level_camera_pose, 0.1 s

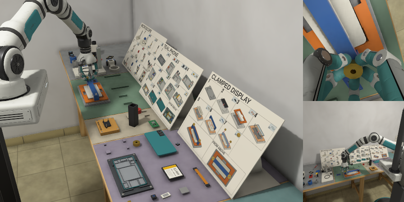R -358 684 1624, 0 100 0, -50 0 87, 22, tips 0 -19 146, 18 -6 146, 11 15 146, -10 17 146, -18 -6 146. Base. Camera 747, 0 46 89, 100 1 0
R411671656500600500450500587022t500500500i500500500m500500500r500500500l500500500 B500500500

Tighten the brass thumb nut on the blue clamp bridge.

R411671656500600500492500600007t500519489i474510482m484478482r515474481l529508481
